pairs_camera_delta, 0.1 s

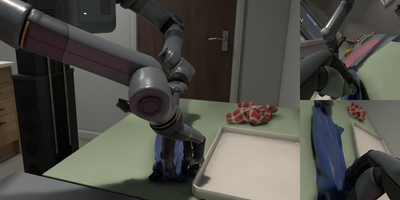R 68 156 634, 0 97 25, 76 -16 63, 27, tips 16 25 123, 26 69 125, 6 69 124, -13 40 66. L 41 53 832, -15 95 -28, 24 31 92, 0, tips 15 -39 125, 24 -51 125, 6 -50 125, -14 -43 57. Base. Camera 333, 0 -97 -26

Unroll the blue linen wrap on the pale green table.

R: position x=+0 y=+4 z=+1 rotation rx=-0.1 ry=+0.1 rz=+0.0 grip=+1 thumb thumb_x=+0 thumb_y=-1 thumb_z=+0 index index_x=+0 index_y=+1 index_z=+0 middle middle_x=+0 middle_y=+0 middle_z=+0 ring ring_x=+0 ring_y=+0 ring_z=+0 | L: position x=+0 y=+0 z=+0 thumb thumb_x=+3 thumb_y=-18 thumb_z=-6 index index_x=-1 index_y=+11 index_z=-4 middle middle_x=+0 middle_y=+6 middle_z=-3 ring ring_x=+0 ring_y=+0 ring_z=+0 | base forward=+0 left=+0 turn_left=+0.0
